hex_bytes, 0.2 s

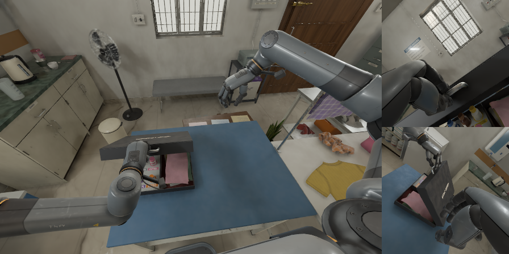R 166 348 473, 0 100 0, -100 0 -7, 25, tips 17 26 124, 25 68 125, 6 68 125, -13 40 66. L -175 472 320, -7 83 55, 12 56 -82, 0, tips 17 -39 123, 24 -52 125, 6 -51 124, -14 -43 56. Base. Head -11 46. Camera 748, 0 72 69, 100 0 0

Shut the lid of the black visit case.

800800800800800800BC98008008008008008008008008008008008007FF97886D86B8077E3FFF800800800800800800800800800800800800800800800800800
